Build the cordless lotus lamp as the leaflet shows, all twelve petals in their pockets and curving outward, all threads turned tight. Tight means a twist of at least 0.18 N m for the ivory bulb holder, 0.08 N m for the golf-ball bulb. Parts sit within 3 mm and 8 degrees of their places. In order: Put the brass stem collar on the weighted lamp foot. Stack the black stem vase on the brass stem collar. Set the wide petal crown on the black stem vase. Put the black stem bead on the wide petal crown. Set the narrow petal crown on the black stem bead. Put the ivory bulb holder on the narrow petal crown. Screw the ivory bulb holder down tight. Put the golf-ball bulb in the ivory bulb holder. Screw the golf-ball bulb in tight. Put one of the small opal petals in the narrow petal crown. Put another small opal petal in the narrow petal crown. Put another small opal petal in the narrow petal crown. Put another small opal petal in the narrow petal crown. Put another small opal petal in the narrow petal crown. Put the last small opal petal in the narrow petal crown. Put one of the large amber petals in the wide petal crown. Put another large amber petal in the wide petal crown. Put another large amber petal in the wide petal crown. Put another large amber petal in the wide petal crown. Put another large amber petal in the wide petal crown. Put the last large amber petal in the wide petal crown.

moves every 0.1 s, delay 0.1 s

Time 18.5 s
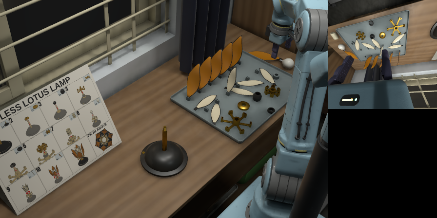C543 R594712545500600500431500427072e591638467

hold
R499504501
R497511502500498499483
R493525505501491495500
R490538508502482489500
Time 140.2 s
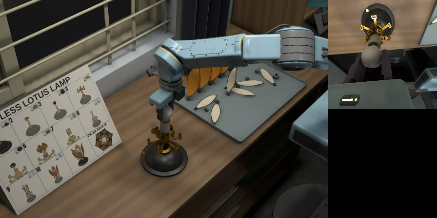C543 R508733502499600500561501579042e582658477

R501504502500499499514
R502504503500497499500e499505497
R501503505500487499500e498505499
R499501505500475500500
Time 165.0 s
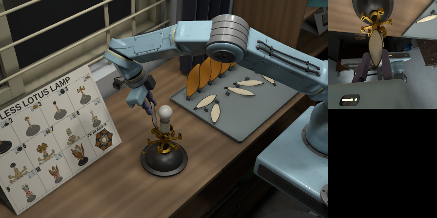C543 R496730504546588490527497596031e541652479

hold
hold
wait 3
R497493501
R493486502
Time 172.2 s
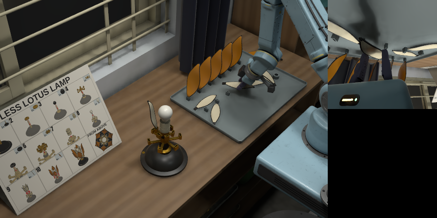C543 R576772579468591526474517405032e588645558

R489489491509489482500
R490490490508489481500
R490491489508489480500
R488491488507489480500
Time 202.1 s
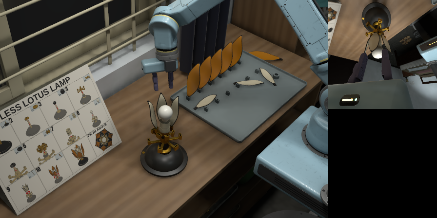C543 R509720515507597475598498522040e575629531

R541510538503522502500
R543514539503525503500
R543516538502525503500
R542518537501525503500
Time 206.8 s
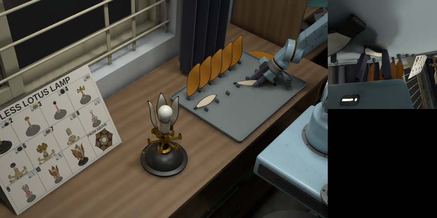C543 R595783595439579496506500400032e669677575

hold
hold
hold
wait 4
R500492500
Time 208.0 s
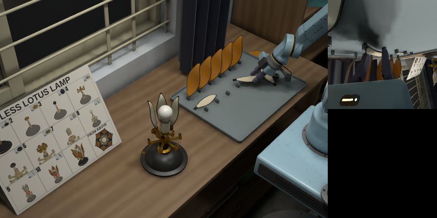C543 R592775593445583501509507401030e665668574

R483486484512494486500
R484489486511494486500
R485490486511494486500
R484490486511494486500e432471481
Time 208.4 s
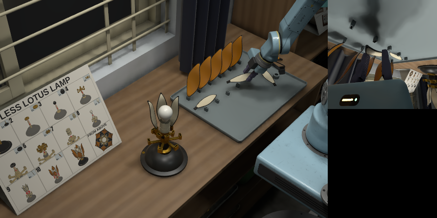C543 R585768586463592513521521405030e638648571

R486491487509494487500
R488493489507495488500
R489494490506495488500
R489494489506495488500
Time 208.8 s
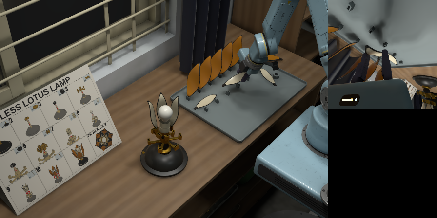C543 R579765581479595523533529410030e611638562

R489494489506495489500
R488494490506496489500
R489494490505496488500
R489494490504496488500
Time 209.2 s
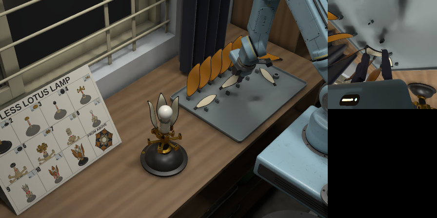C543 R574762576493595530544530416030e588633548

R490495490504496489500
R490496490504496489500
R490496490503496488500
R490495490503496489500
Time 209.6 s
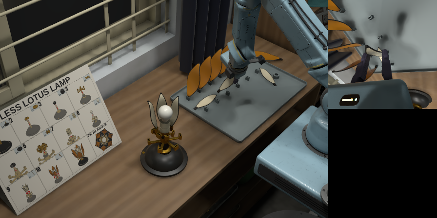C543 R569759572507593536554527420030e568634529

R490495490504496489500
R490495490504496489500
R487495489503495487500
R487495488503495485500
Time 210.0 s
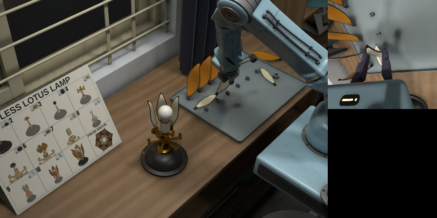C543 R565756567519589542563521425030e551641506

R485494486503496484500e472536438
R484494485503496484500e480535445
R486495486503496484500e485534452
R485501485502496486500
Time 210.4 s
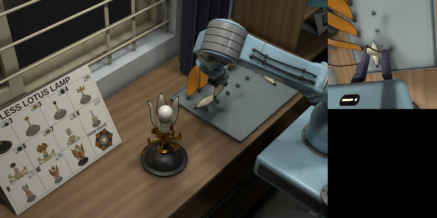C543 R558754561536580547571508431030e539655480

R484508486501497490500
R490512491501499494500
R497513496
R500509500
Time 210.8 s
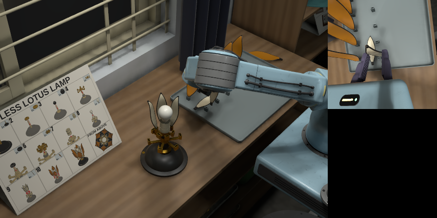C543 R553757556545574550574501433030e535668467

hold
hold
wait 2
R496500501500499500500
R492500502
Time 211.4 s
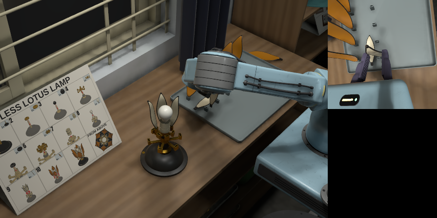C543 R553758556545574550574501433030e535669467

R491500502500499499500
R491500503
R494502502
R498504501
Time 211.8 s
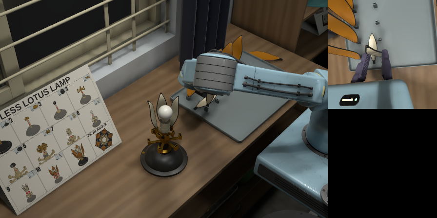C543 R549758557545574551575500434030e534671467

R500506500
R500506500
hold
hold
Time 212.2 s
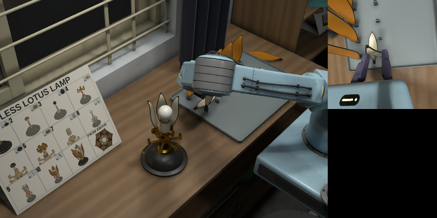C543 R549761557545574551575500434030e534672468

hold
R500504500
R500507500500500500510
R500505499
R501501499
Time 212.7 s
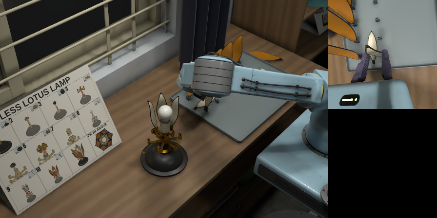C543 R549762558545574551575500434030e533674468

R502500498
R502500498499500501500
R501500499497500503500
R501500501493500506500
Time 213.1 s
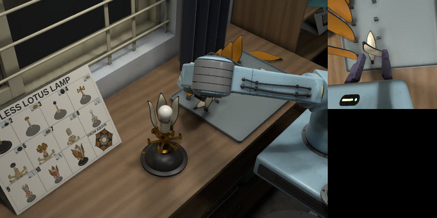C543 R549763557544574550575500434040e533673468

R502499502487501512500
R503498502482501517500e523443564
R502498503481501518500e530447568
R501498502482501518500e535456568
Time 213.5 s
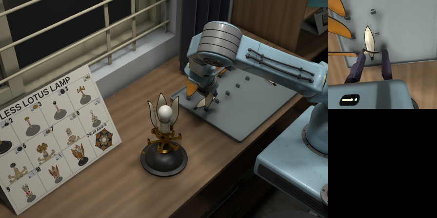C543 R550763557531588535575500433040e539656486

R501497502483501517500e537466563
R501497502483501516500e538474559
R500498502483501516500e538481556
R500499500484501515500
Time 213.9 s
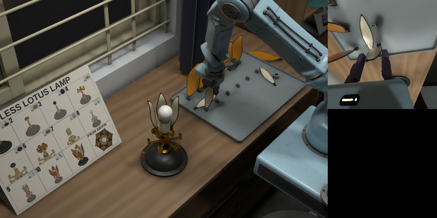C543 R551762558508599510573501432040e554640514

R500499500484501515500
R499499501484501515500
R499499501487501512500
R499499500491500508492e525503528
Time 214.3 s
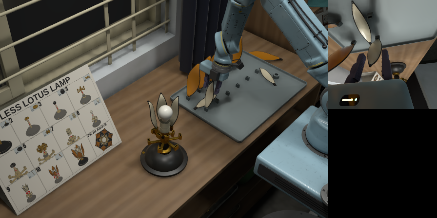C543 R551762559486598486572501431040e570636536

R499500500495500504500
R499500501498501501463
R498500500
R499501501
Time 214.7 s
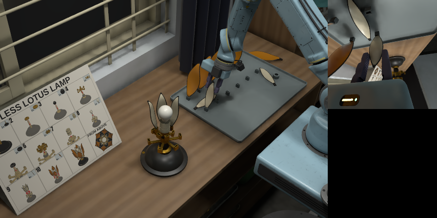C543 R550761559479595478572500431028e577637543

hold
R499500501
hold
hold
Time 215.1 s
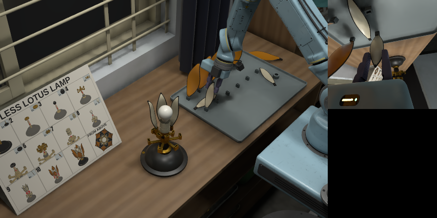C543 R550761559479595478572500431027e576637543

R500497500
R500492500
R500484500
R499477499
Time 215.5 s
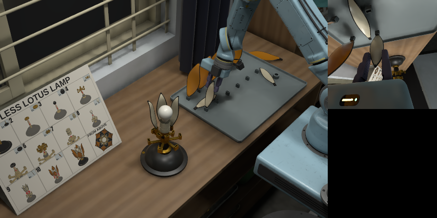C543 R550760559479595478572500431027e577636542

R496473491500503500500
R491471480500507499500
R486471466500513497500
R483474457501519496500
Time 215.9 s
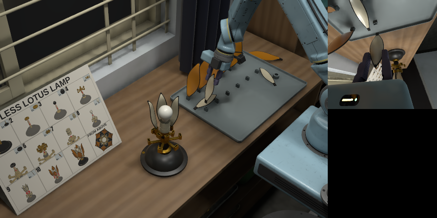C543 R548748555478595479568500427027e579627533

R481476453501522497500e496478446
R481478452501523498500e498481445
R482481454500522498500
R484482457500520498500
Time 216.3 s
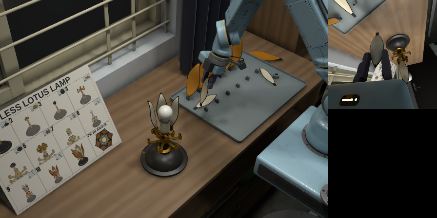C543 R540737535477596488541499409027e578617510

R485484461500519498500
R485486463501518499500
R485488464501517500500
R485488466500516500500
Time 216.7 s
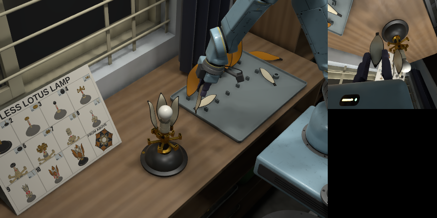C543 R533730517476597496513499401027e580612490

R484488466500516500500
R483489467500516500500e503502457
R481489466500516501500e501505456
R477491467500514501500
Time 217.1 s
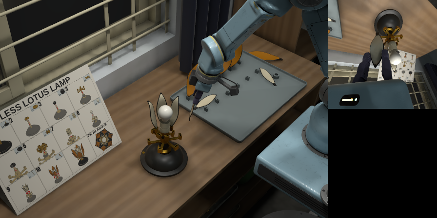C543 R526725502475597502488499401027e582612472

R476497476500509501500
R478505489500504500500
R483508498
R489507501
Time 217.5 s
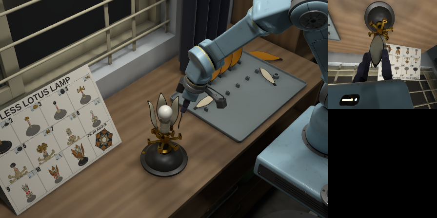C543 R516723492475597506473499404027e579616459

R494503502
R498501501
hold
hold
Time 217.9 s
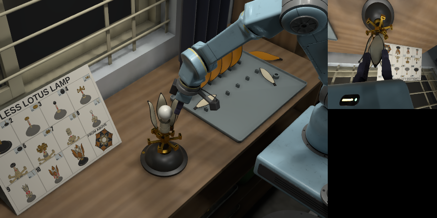C543 R513725492475597506473499404027e576618459

hold
R500501500
R500503500
R501504500500500501500
R501504500
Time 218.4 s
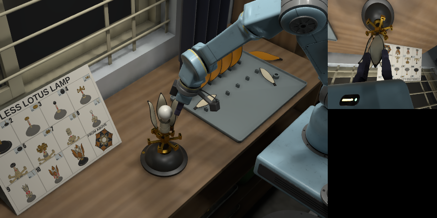C543 R513726492475597506473499404027e575618460

R500504500
R500505500
R500505500
R500505500
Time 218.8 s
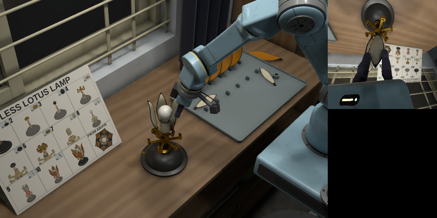C543 R514728492474596506473499404027e575619460

R500505500
R500505500
R500504500
hold
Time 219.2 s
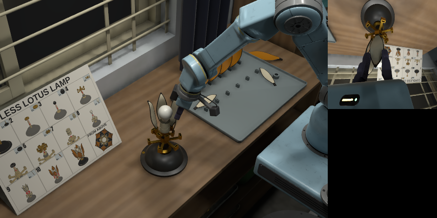C543 R513730492474596506473499404027e573619461

hold
R500500499500500500510
R500500499500500500504
R500500499
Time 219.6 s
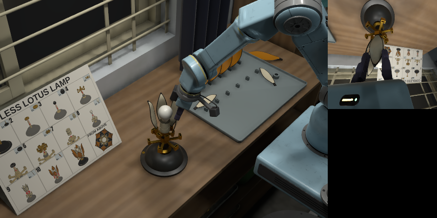C543 R513730492474596506473499404035e573620461

hold
hold
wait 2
R502493500
R505484500
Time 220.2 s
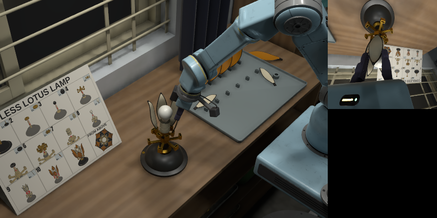C543 R513730491474596506473499404031e573620461

R510477502
R514475508499502499513
R522481522496509499500e519487509
R530490535494516499500e513489518
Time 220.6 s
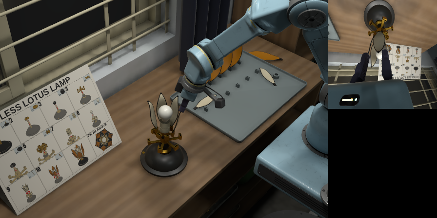C543 R518721493475597505472498404031e581615461

R534497543490527498500e506492522
R536500544486536496500e498497521
R535503544486540495500
R535505545486542494500
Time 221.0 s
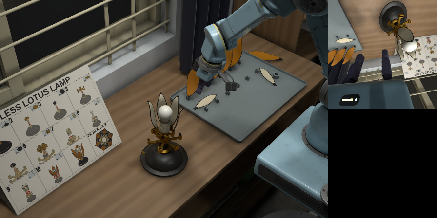C543 R532719510479598500437486423044e584611470

R535506544487542493500
R535507545488542492500
R534508544488542491500e470519525
R533510545489542490500e467524529
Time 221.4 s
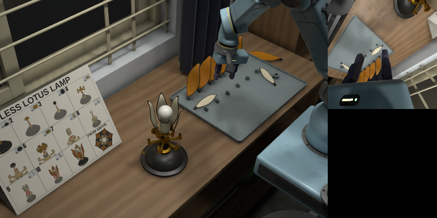C543 R548721530486599491403484481044e576615480

R535512545490542489500e467527536
R535512545490542488500e468530541
R535513545491543487500
R533515543492541486500
